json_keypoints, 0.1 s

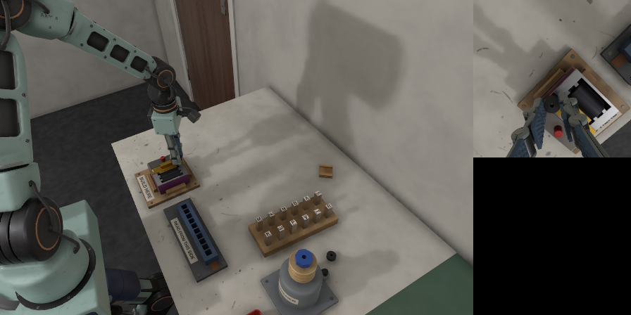R 347 311 85, -2 1 -100, -44 -90 0, 21. Base. Camera 275 -428 779, 23 66 -71, 92 -39 -6
{"arm": {"points": [349.2, 309.2, 205.3, 355.8, 329.3, 85.4, 337.7, 292.0, 85.3]}, "base": [0.0, 0.0, 0.000]}

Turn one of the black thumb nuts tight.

{"arm": {"points": [350.0, 309.4, 205.3, 362.5, 334.3, 85.2, 333.6, 285.9, 85.4]}, "base": [-0.1, -0.2, 0.000]}
